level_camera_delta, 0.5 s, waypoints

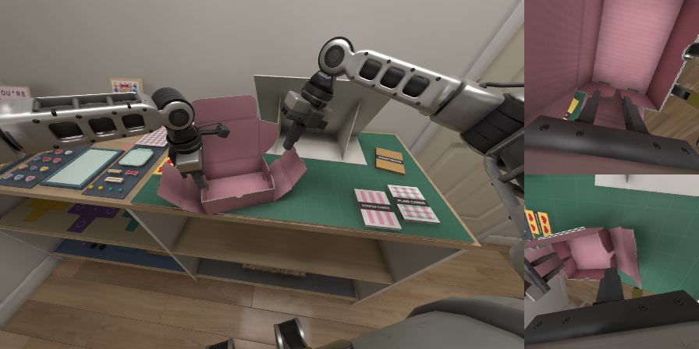R 70 274 389, -37 92 -8, 90 38 21, 0. L -170 350 339, -2 99 12, 23 12 -97, 39. Base. Head -14 45. Camera 434, 0 71 71, 100 0 0

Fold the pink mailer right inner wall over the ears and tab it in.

R544552511499500501500 L499513497497501500501 E501500
